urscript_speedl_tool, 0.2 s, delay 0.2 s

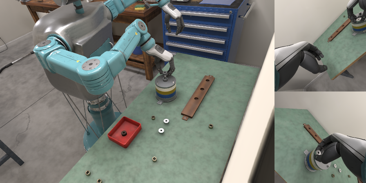R 53 501 691, -1 100 1, 91 1 -42, 14, tips 15 32 124, 24 62 125, 6 61 126. L 132 436 955, 0 100 0, -80 0 61, 30, tips 15 -24 125, 23 -70 126, 6 -69 125. Base. Camera 606, -9 65 75, 99 14 0

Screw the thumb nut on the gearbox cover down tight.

speedl(in_tool([0.003, -0.001, -0.028, 0.00, -0.04, -0.94]), a=5) # right
rq_move(210) # right
set_thumb([-0.007, -0.029, 0.007]) # right
set_index([0.000, 0.019, 0.002]) # right
set_middle([0.000, 0.015, 0.005]) # right
speedl(in_tool([0.000, 0.000, 0.000, 0.00, 0.00, 0.00]), a=5) # left
rq_move(174) # left
set_thumb([0.000, 0.000, 0.000]) # left
set_index([0.000, 0.000, 0.000]) # left
set_middle([0.000, 0.000, 0.000]) # left
set_base([0.000, 0.000, 0.00])
